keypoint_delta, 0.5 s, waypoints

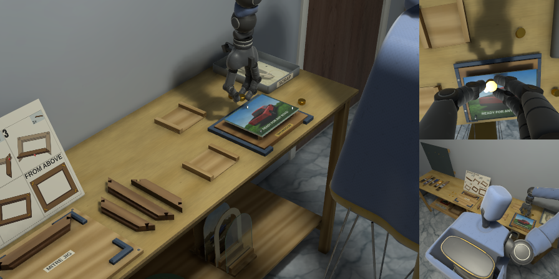R 104 1147 1949, -1 100 1, 76 0 65, 14, tips 0 -17 176, 15 18 178, -15 19 178. Base. Camera 1253, 0 56 83, 100 0 0

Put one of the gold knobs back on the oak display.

R549500421530500500474500496t500514494i500488495m500490496 B500500499
